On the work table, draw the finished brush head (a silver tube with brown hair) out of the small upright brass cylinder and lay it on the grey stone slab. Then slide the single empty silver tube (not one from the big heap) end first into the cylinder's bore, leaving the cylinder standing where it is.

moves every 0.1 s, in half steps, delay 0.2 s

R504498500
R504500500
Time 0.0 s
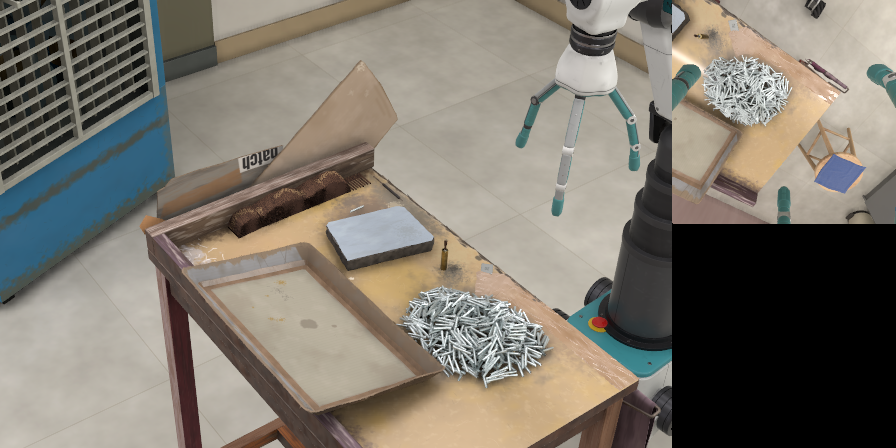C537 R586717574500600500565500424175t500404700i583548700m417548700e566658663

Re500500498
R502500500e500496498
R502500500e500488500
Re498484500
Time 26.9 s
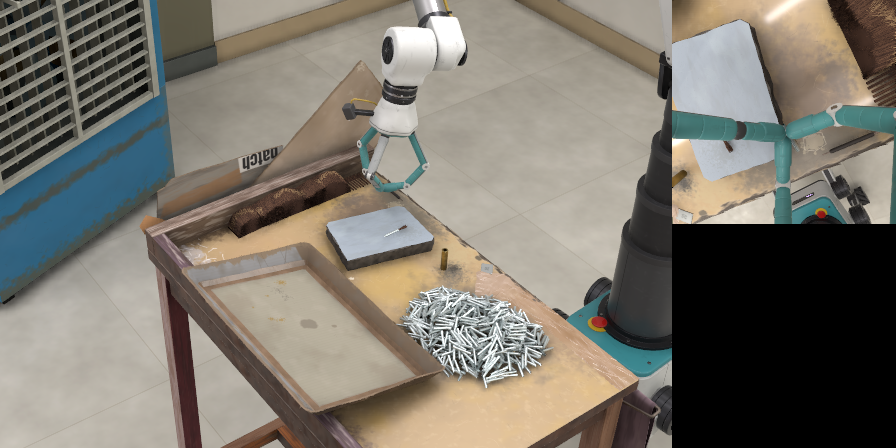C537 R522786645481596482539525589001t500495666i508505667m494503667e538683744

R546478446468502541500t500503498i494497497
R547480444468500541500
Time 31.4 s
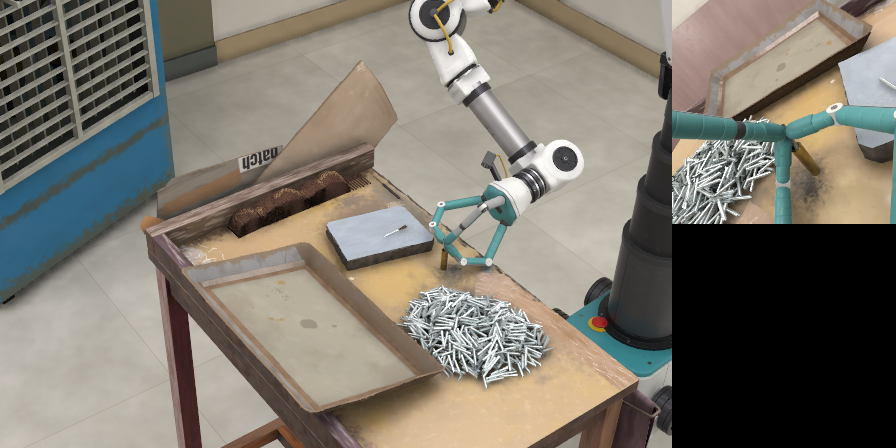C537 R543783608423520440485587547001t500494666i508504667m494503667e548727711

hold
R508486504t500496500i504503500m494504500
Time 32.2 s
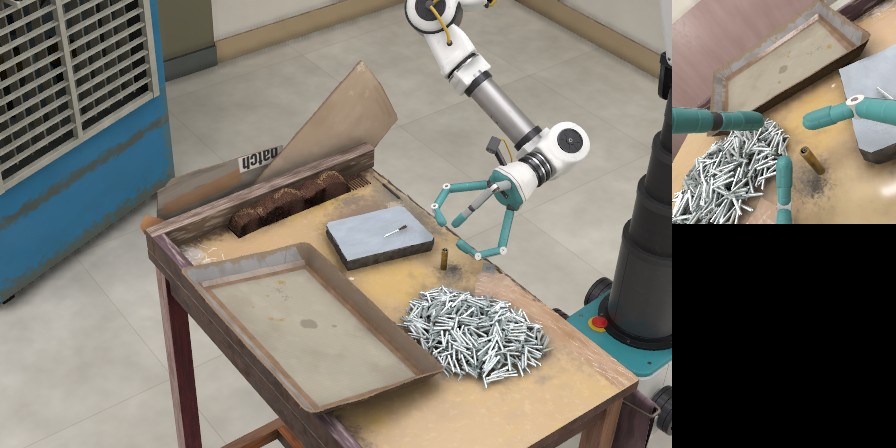C537 R546776610424526441490586550045t500472668i524514668m473516668e546723714

R539444526521500473500i500500501
R529462517515500483500
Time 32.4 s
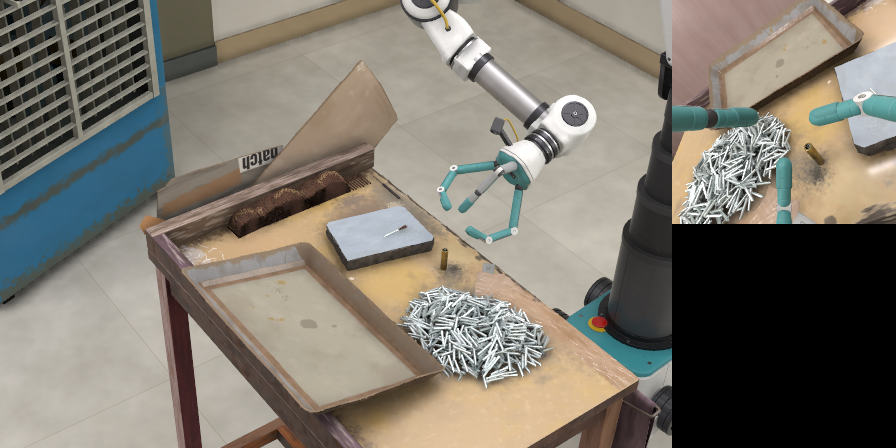C537 R550771613427537443498583556050t500469670i527516670m472516669e544719716

R518478509508500490500
hold
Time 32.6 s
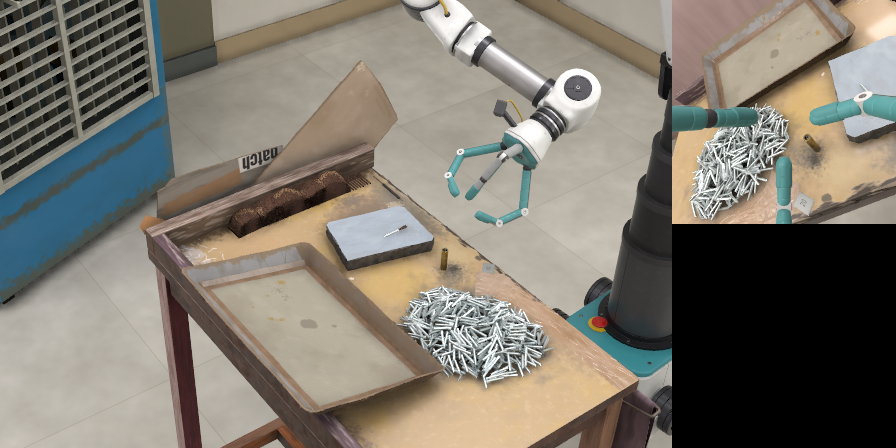C537 R554766616431548446506578563050t500468670i527516670m473515670e542715718

hold
hold
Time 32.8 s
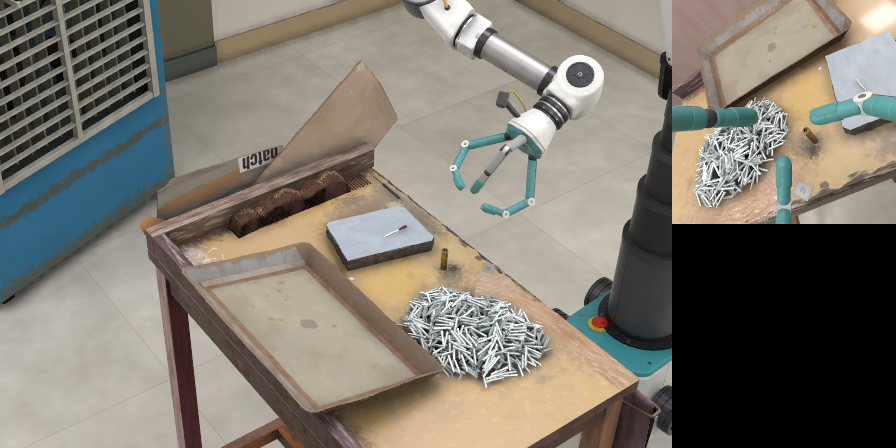C537 R555765617432551447507576564050t500468670i527516670m473515670e542714718

hold
hold
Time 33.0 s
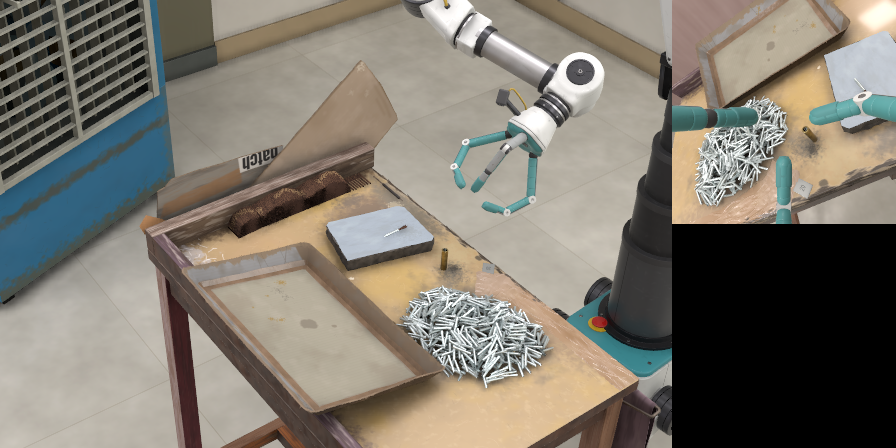C537 R555765617433552447508576564050t500468670i527516670m473515670e542714718

hold
hold
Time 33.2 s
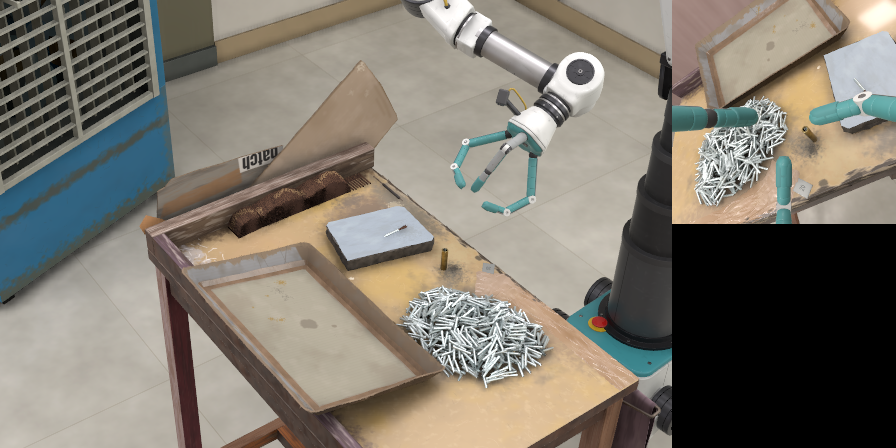C537 R555765617432552447508576564050t500468670i527516670m473515670e542714718

hold
hold
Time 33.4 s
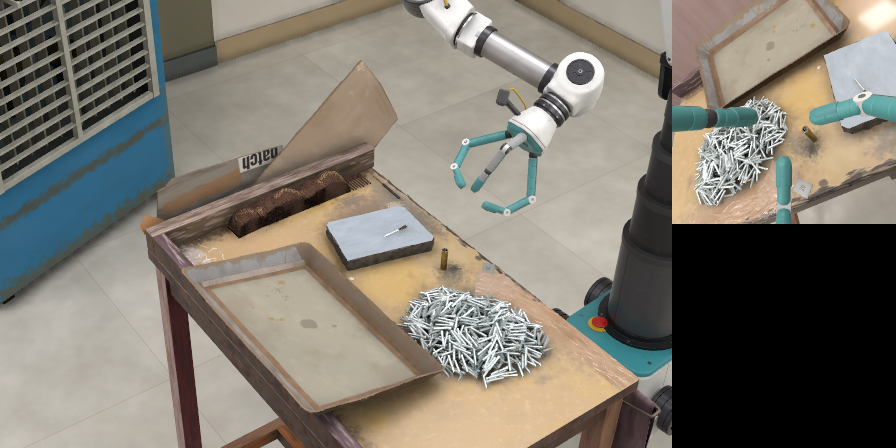C537 R555765617432552447508576564050t500468670i527516670m473515670e542714718

hold
hold
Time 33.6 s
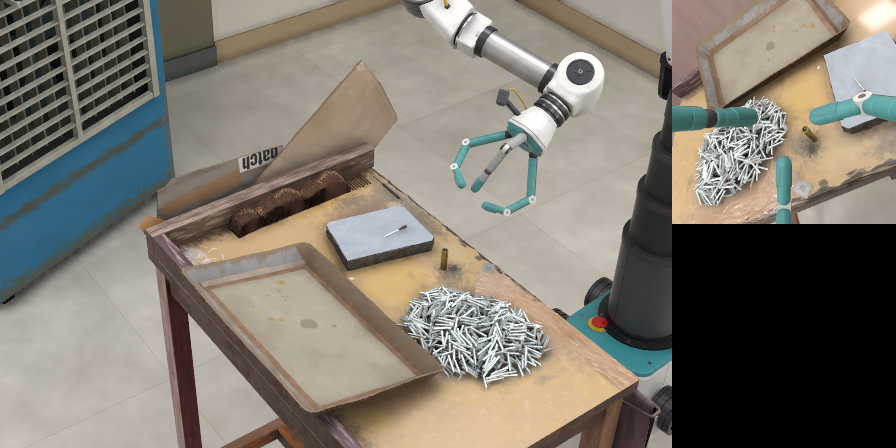C537 R555765617432552447508576564050t500468670i527516670m473515670e542714718

done
